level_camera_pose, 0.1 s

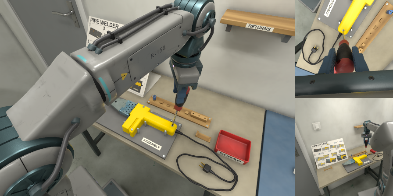R 83 347 327, 0 100 1, -9 -1 100, 32. Camera 567, -2 74 67, 100 3 0
R521587332500600501491499600032

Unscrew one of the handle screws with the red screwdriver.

R521589332499600500489500599023
